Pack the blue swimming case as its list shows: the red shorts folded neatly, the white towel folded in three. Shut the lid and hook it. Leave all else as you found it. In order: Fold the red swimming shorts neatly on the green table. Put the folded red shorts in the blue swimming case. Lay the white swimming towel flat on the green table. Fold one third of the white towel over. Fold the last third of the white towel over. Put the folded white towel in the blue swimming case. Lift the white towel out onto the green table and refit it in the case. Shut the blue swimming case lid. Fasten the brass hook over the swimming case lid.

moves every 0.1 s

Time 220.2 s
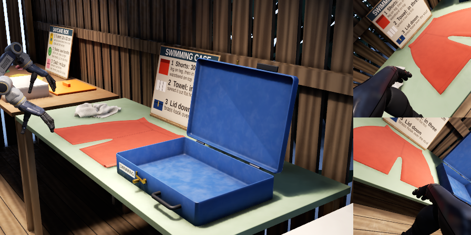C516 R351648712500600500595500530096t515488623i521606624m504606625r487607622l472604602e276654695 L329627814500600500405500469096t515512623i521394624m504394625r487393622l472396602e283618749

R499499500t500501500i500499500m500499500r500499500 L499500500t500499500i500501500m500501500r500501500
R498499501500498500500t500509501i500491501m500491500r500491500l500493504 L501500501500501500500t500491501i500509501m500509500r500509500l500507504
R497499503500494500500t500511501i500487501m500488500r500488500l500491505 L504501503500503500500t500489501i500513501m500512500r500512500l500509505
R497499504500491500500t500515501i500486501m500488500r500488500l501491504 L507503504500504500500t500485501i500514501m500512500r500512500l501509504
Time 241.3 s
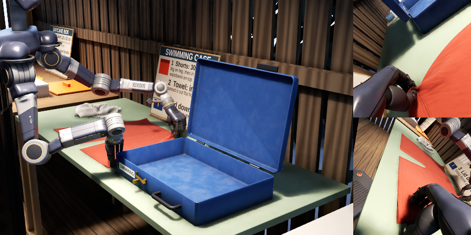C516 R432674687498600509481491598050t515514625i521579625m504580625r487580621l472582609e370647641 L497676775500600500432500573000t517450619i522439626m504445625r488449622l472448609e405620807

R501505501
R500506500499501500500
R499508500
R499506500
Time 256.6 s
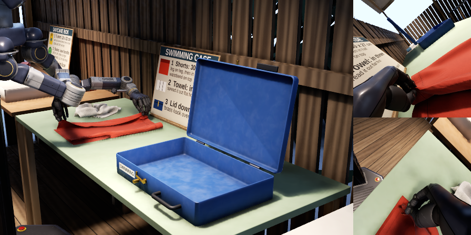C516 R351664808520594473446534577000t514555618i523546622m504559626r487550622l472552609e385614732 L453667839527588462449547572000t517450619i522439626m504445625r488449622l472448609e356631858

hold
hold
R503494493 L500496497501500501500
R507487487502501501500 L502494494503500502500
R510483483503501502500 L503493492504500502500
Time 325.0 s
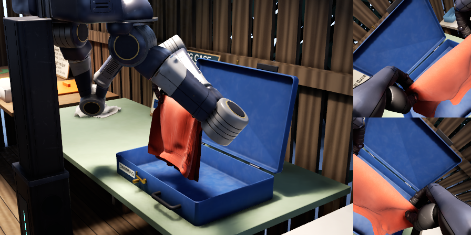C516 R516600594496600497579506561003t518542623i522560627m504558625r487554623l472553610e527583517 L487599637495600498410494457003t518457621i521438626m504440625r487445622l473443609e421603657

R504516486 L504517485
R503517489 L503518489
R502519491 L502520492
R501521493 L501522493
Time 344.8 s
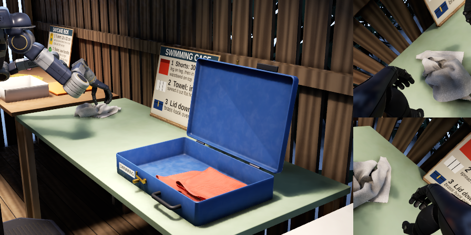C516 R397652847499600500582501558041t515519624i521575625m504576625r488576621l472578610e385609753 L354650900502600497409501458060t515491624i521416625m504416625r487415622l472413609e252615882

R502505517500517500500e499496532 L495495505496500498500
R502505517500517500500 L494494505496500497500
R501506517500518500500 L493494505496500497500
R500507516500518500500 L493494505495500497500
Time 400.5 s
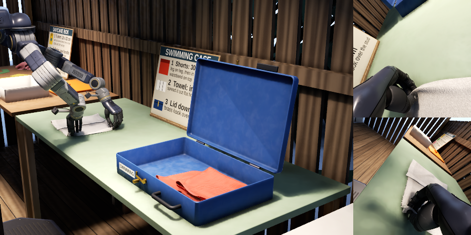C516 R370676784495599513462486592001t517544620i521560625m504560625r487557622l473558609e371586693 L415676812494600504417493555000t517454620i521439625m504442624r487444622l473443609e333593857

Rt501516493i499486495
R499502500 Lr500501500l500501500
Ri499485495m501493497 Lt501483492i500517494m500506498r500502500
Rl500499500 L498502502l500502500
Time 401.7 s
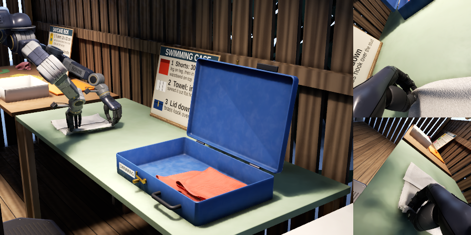C516 R369670786496599511462489592001t517544621i520561625m504559625r488555622l472556609e376580694 L414670814495600503416494555000t518454621i521439626m503444624r487447622l473446609e332590862

R494484508497500498500e521479511 L494483508498500498500
R493484510496500498500e522480514 L492483510497500498500
R490484513495500498500e526479521 L491483512496500498500e490495523
R487484517495500497500e528480528 L488484516496500497500e487496526
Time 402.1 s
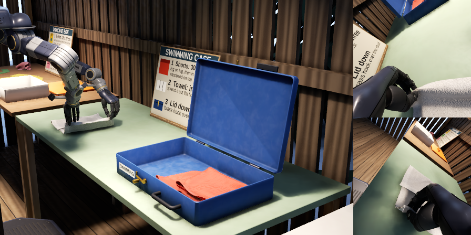C516 R366663790500600504461496592001t517544621i520561625m504559625r488555622l472556609e386570701 L411663818499600498416500555000t518454621i521438626m503444624r487447622l473446609e329588872

R484484520495500497500e521494525 L487484519495500496500e481499528
R483485522494500497500 L485486521494500496500
R482487524494500496500 L483488523494500496500
R482489525493500495500 L483489524494500496500
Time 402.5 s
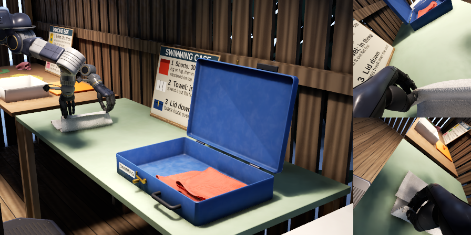C516 R359657800505600495461507592001t517544621i520560625m504559625r488555622l472556609e392575710 L405657828505599490417510554000t518454621i521438626m503444624r487447622l473446609e318589885

R482492526492501495500 L482491526494500495500
R481495528492501495500 L482495527493500495500e465515517
R480498528493500495500 L482499527493500496500e465517512
R481501527493500495500 L482501527493500496500e465519507
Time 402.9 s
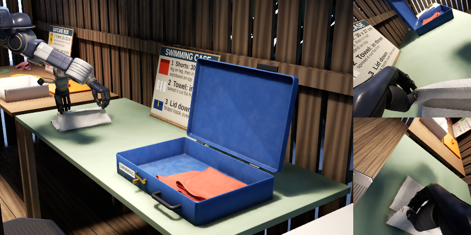C516 R352656812513598484462520590001t517544621i520560625m504559625r488555622l472556609e396588728 L398656839513597480418522553000t518453621i521438626m503444624r487447622l473446609e302595892

R482503525492500495500 L482501525493500495500e466521503
R482503523493500495500 L483503523494500495500e469520499
R483505522494500496500 L485505521495500496500
R485508520494500496500 L486508519495500497500
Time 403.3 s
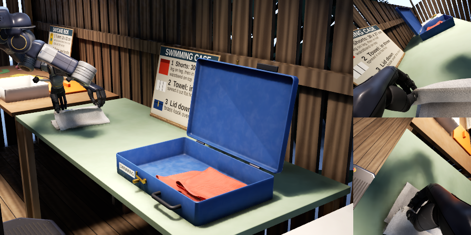C516 R345658822519594473464532588001t517544621i520560625m504559625r488555622l472556609e396595751 L391657849520594471420532550000t518453621i521438626m503444624r487447622l473446609e288604892

R487511517495500497500 L488511517495500497500
R490512513496500497500 L491512514496500497500
R492512510497500498500 L493512510498500498500
R493512508498500498500t501518492 L495512507498500498500
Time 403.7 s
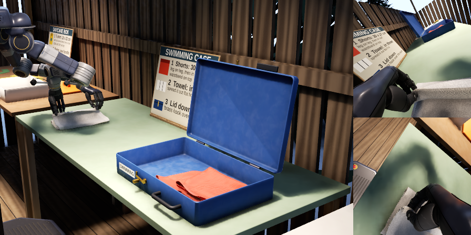C516 R341663828523592467466539585001t517544621i520560625m504559625r488555622l472556609e392598765 L387663855523591466421538548000t518453621i521438626m503444624r487447622l473446609e281611888

R495512506498500498500 L496512506
R496512504498500499500m500493497 L496512505499500499500
R496512502498500499500i500484494r500499499e497501509 L497512504499500499500
R497511501t502519491 L498511502
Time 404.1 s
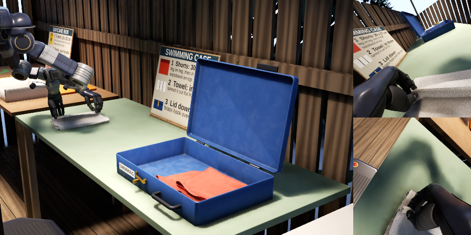C516 R339668829525590464467543584001t517544621i520560625m504559625r488555622l472556609e389600770 L386668857525590464422541547000t518453621i521438626m503444624r487447622l473446609e280614884

R499508501 L499508500
hold
Ri500483494
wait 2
R499500499m501492497r500498500l500499500
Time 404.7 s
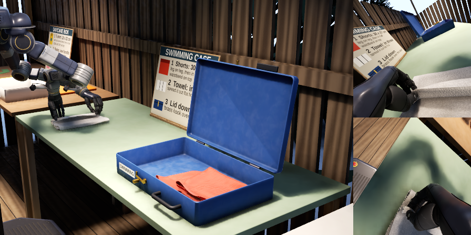C516 R339670830525590464467543584001t517544622i520560626m504559625r488555622l472556609e389600770 L386670857525590464422540547000t518453621i521438626m503444624r487447622l473446609e281615884

Li499519493
R499500499501500501500t501513494i500487495m501495498r500501500l500502500 L499499500501500500500t500489495i499515495m501503499r500498500l500497500
R499499500503500502500t499501500i501495498m500499500r500504500l500505500 L499499500503500501500t498502500i500508497m501499500r500495500l500494500e502494506
R498499501504500503500t498487502i501504499m500507500r500508499l500509500 L499499501504500503500t497517503i500498499m500491501r500489500l500491500
R498500502505500503500t498488503i501501500m500503500r500506500 L498500501505500503500t497514504i500501499m500496501r500493500
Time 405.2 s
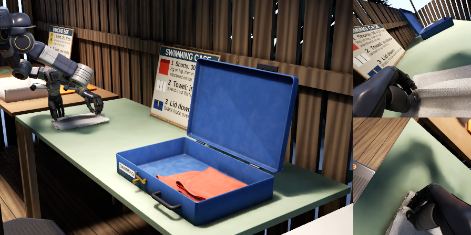C516 R339670830522592467466539586004t516541622i521560625m504560625r487558622l472560609e389601768 L386670858523592467421537549002t517458622i521440625m504442625r487442622l473440609e281613886

R498500502505500503500t498482502i500509500m500509500r500510500l500509500 L498500501505500504500t498520503i500492500m500490501r500491500l500489500
R499500502506500504500t499493501i500504500m500503500r500505500l500505500 L498500501506499504500t499507501i500497500m500497500r500496500l500495500
R498500503508500505500t500493500i500507500m500506500r500507500l500507500 L498500502507500505500t500508500i500493500m500493500r500492500l500492500
R497500503509500505500t500498500i500502500m500502500r500503500l500503500 L497500502508500505500t500500499i500498500m500499500r500498500l500499500
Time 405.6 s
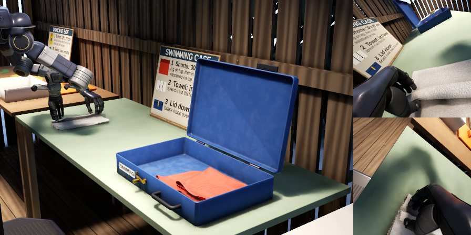C516 R338670832516596476464528589025t515527624i521567625m504567625r487567621l472569609e389603762 L385670859517596476419527551024t515473625i521434625m504434625r487434622l473431609e282609889

R497500503508500506500t500497500i500504500m500504500r500504500l500504500 L497500503509500506500t500503500i500495500m500496500r500495500l500496500
R497501505508500506500i500502500 L496500504509500506500
R496501506509500506500 L496500505509500506500i500498500
R495501506509500505500 L495500506509500506500e511481511
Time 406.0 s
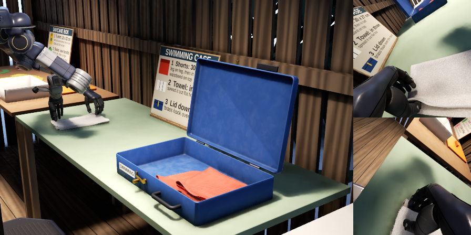C516 R336671835507599489462513591031t514524624i521570625m504570625r487571622l472572609e389605755 L383671862508599489417512554031t515476625i521430625m504430625r487429622l473428609e286602894

R494500507508500505500 L495500507508500505500e510482510
R494501509507500505500 L494500507507500504500
R493500509505500503500 L494500508505500503500
R493499509503501502500 L494499508
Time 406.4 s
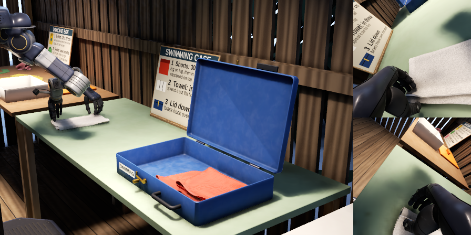C516 R333671839501600499461501592032t514524624i521570625m504571625r487571622l472572609e387607752 L381671866501600499416501555031t515476625i521430625m504430625r487429622l473428609e288596898

R493498509 L494498508501500501500
R493497509500500500500 L494496508
R494495506 L495494507
R495492502 L497492504
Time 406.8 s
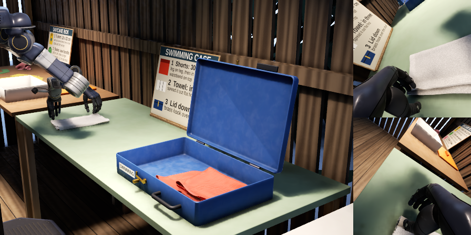C516 R331670843500600499462500592032t514524624i521570625m504571625r487571622l472572609e385609756 L378670869500600500416500555031t515476625i521430625m504430625r487429622l473428609e286595899

R496487499501501500500e503497502 L499487501500498500500
R497482497 L500482501500496500500
R497477495500502500500 L501477501500494500500e499484508
R496474494500503500500 L501474500500493500500
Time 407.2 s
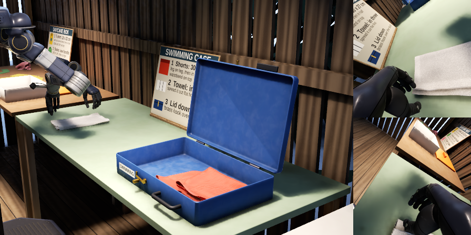C516 R329663842500600500463500593032t514524624i521570625m504571625r487571622l472572609e386607756 L379663870500600500413500550031t515476625i521430625m504430625r487429622l473428609e284591902

R497483496 L500482499500495500500
R499494498 L500493499
hold
L500500500
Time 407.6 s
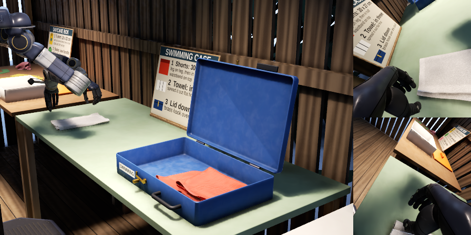C516 R329658842500600500465500594032t514524624i521570625m504571625r487571622l472572609e387607756 L379658870500600500411500546031t515476625i521430625m504430625r487429622l473428609e284588903

hold
hold
L499499498
R500500498
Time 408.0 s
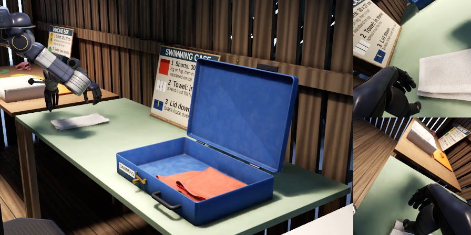C516 R329658842500600500465500594032t514524624i521570625m504571625r487571622l472572609e387607756 L379658870500600500411500546031t515476625i521430625m504430625r487429622l473428609e284588903

L500500498
hold
hold
L499499499
R502499496 L500499498500499500500t500507500i500493500m500493500r500494500l500493500
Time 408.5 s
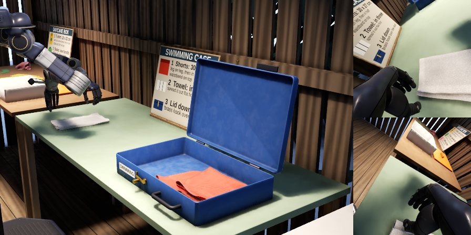C516 R329658841500600500465500594032t514524624i521570625m504571625r487571622l472572609e387607755 L379658870500600500411500546032t515476625i521430625m504430625r487429622l473428609e284588903

R507497489500502500500 L502499497501496500500t500509500i500492500m500492500r500492500l500491500
R512494483501504500500 L503499495501493500500m500493500l500493500
R515493479502504500500 L504499494500492501500
R517493477502504501500 L505499493500491501500
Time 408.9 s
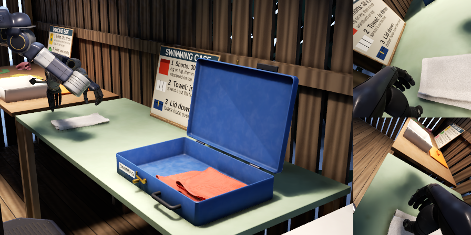C516 R335656834500600502470498595032t514524624i521570625m504571625r487571622l472572609e388606746 L381658869499600500407499536048t514485625i521422625m504422625r487421622l472419609e286587903

R519493475502505501500 L506499493501489501500
R522493473502505500500 L506500494501489501500e510498498
R523494472502505500500 L506500493500488501500e510500497
R524495471502506501500 L506500492500487501500
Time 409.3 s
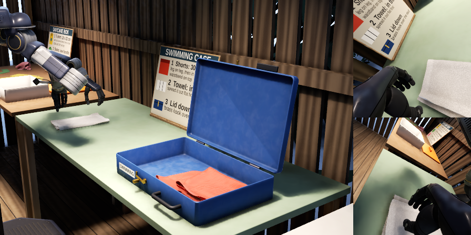C516 R345653822499600506478494597032t514524624i521570625m504571625r487571622l472572609e389599728 L384658866497600500402497519048t514485625i521422625m504422625r487421622l472419609e290587902

R525495470502507501500 L506500491500487501500
R526496469502506500500 L506500492501487501500
R526498469502506500500 L506500492500487502500
R527500469501507501500 L506501492500487502500
